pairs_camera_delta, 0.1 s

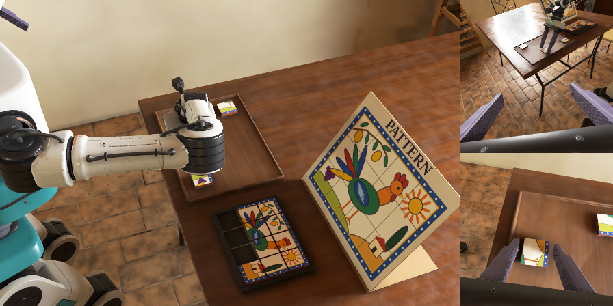R -130 -57 1489, -17 22 96, 94 -24 23, 66. L -600 -313 1447, 82 48 30, -18 72 -66, 128. Camera 1066, 0 -69 -72

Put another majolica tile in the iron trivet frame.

R: position x=+0 y=+0 z=+0 grip=-26
